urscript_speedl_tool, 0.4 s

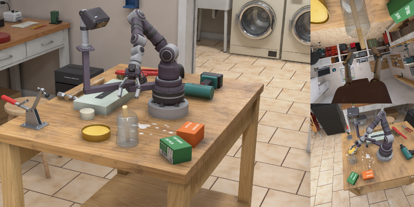R -89 607 1722, -15 61 -78, 98 0 -19, 50. Camera 1629, 0 35 94, 100 -1 0

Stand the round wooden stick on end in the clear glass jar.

speedl(in_tool([-0.064, 0.001, -0.132, 0.01, 0.01, 0.00]), a=5)
rq_move(0)
